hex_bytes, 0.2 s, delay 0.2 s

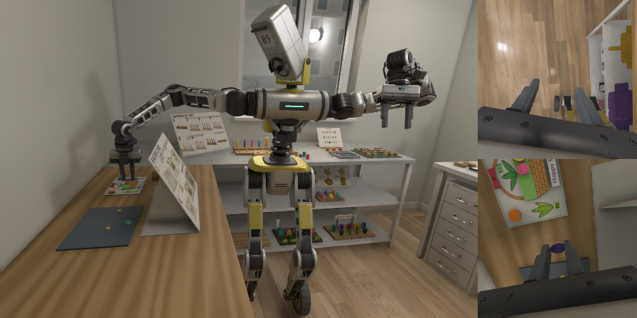R -444 397 997, -2 100 10, 98 0 21, 24. L 506 112 815, -4 94 -34, -99 0 11, 60. Base. Camera 495, 1 29 96, 100 -4 0

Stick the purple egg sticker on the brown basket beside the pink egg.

9E27628FF7F0805807D40800800800800800800756800800800
